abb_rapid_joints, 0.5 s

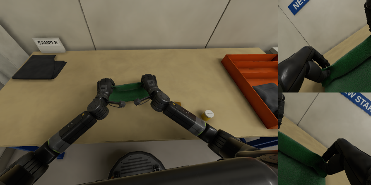R joints 20 27 -44 108 -27 -46 62, 535 -100 59, 63 10 -77, 77 9 63, 6, tips 14 29 125, 17 51 125, 3 50 127, -13 48 122, -28 49 109. L joints 24 29 -51 107 -30 -50 69, 535 88 59, 64 -10 -76, -76 9 -64, 6, tips 15 -29 124, 23 -50 126, 5 -50 127, -13 -48 122, -28 -49 109. Torso joints 304. Base. Head -8 52. Camera 81 -10 586, 58 -9 -81, -14 -99 0
T_ROB_R: MoveAbsJ [19.9,27.3,-44.3,107.8,-27.2,-46.3,62.4], vmax, fine, tool0;
T_ROB_R: g_MoveTo 5.9;
T_ROB_R: Set_thumb [14.5,29.4,124.6];
T_ROB_R: Set_index [17.3,50.6,125.5];
T_ROB_R: Set_middle [3.0,50.0,127.0];
T_ROB_R: Set_ring [-12.5,48.0,122.0];
T_ROB_R: Set_little [-27.7,48.9,109.4];
T_ROB_L: MoveAbsJ [24.3,28.7,-51.2,107.1,-30.1,-49.7,69.1], vmax, fine, tool0;
T_ROB_L: g_MoveTo 6.1;
T_ROB_L: Set_thumb [15.0,-29.0,124.3];
T_ROB_L: Set_index [23.3,-49.9,125.5];
T_ROB_L: Set_middle [5.2,-50.4,126.9];
T_ROB_L: Set_ring [-12.8,-48.2,121.8];
T_ROB_L: Set_little [-27.6,-49.3,109.0];
Set_torso [304.2];
Set_base [0.0,0.0,0.0];
Set_head [-8.0,52.1];

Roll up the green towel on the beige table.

T_ROB_R: MoveAbsJ [8.6,24.2,-40.2,106.6,-53.0,-36.8,75.6], vmax, fine, tool0;
T_ROB_R: g_MoveTo 0.0;
T_ROB_R: Set_thumb [17.0,54.2,116.4];
T_ROB_R: Set_index [19.7,35.4,119.3];
T_ROB_R: Set_middle [4.6,40.3,121.7];
T_ROB_R: Set_ring [-13.0,46.8,121.9];
T_ROB_R: Set_little [-27.7,48.8,109.4];
T_ROB_L: MoveAbsJ [14.5,27.2,-49.3,105.7,-54.6,-43.4,82.2], vmax, fine, tool0;
T_ROB_L: g_MoveTo 0.2;
T_ROB_L: Set_thumb [16.9,-53.7,116.0];
T_ROB_L: Set_index [19.1,-35.6,119.0];
T_ROB_L: Set_middle [5.0,-40.7,121.6];
T_ROB_L: Set_ring [-12.5,-47.6,121.3];
T_ROB_L: Set_little [-27.5,-49.2,109.0];
Set_base [0.0,0.1,0.0];
